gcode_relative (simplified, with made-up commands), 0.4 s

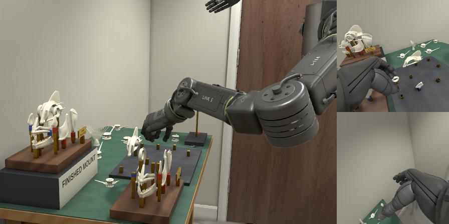R 426 -404 497, 72 45 -53, 47 -88 -11, 81, tips 13 -10 103, 18 89 104, 3 90 105, -11 90 102, -24 88 86. L 515 120 113, 3 -49 -87, -100 -2 -3, 22, tips 12 -22 104, 20 -57 105, 6 -56 105, -8 -34 55, -18 -33 50. Base. Camera 306 1133 424, 17 -96 -22, -98 -19 3

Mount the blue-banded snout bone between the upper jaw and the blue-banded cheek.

T1 G91 G1 X-0.1 Y-0.8 Z-0.2
T2 G91 G1 X-2.3 Y-40.5 Z-31.5 A-0.1 B0.5 C-0.5 S21.7
